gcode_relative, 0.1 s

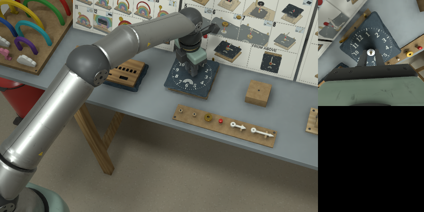R 668 -272 79, 0 0 -100, -58 -82 0, 23. Camera -97 -570 1150, 47 27 -84, 37 -93 -9

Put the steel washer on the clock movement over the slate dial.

G91 G1 X0.0 Y0.0 Z0.0 A0.0 B0.0 C0.0 S18.3
